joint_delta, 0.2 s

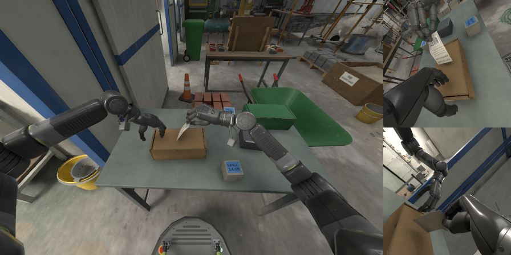R joints 41 31 -39 103 93 -40 -48, 493 7 209, 32 63 -71, 13 71 69, 0, tips 14 42 124, 21 53 125, 4 53 125, -13 48 121, -28 51 109. L joints 74 52 -73 102 90 -66 -20, 466 179 140, -5 11 -99, -40 91 12, 64, tips 15 -7 124, 21 -86 125, 4 -86 125, -13 -87 122, -27 -89 109. Torso joints 290. Base. Head 0 45. Camera 95 1 601, 68 0 -73, 0 -100 0

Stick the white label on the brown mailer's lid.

R485435524429612449325500t499508497i499493497m500496498r500500500l500500500 L500500500500500500500501t500499500i500500500m500500500r500500500l500501500 B500500500
